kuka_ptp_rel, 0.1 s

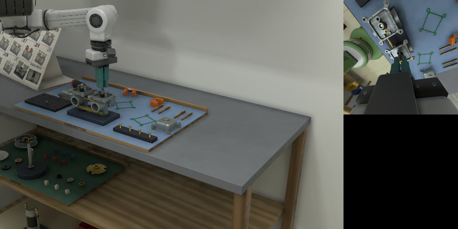R joints -55 68 96 129 -69 -99 -145, 623 -62 145, 0 0 -100, 95 -31 0, 8. Torso joints 534. Base. Camera -581 -1080 705, 78 48 -39, 53 -85 2

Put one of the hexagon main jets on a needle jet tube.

PTP_REL {A1 0.10, A2 0.00, A3 -0.08, A4 -0.03, A5 -0.05, A6 -0.05, A7 -0.05}
GRIP(0.0)
